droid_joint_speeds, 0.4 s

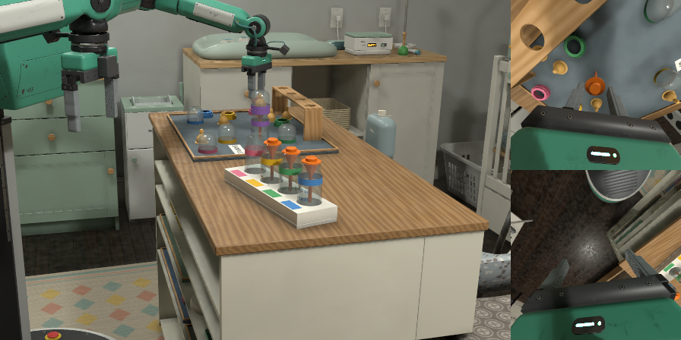R joints 91 64 -81 132 -83 97 -112, 421 -270 1097, 0 0 -100, 0 100 0, 110. L joints 75 101 -90 93 -88 75 -19, 369 722 960, 0 1 -100, -18 -98 -1, 44. Torso joints 691. Base. Camera 1116 -1316 1385, -33 90 -30, 94 35 1

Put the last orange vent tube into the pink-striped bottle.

[0.00, 0.00, 0.00, 0.00, 0.00, 0.00, 0.00, 0.00, -0.01, -0.01, -0.01, -0.01, 0.00, -0.02, 0.00, 0.81, 0.000, 0.000, 0.000, 0.000]
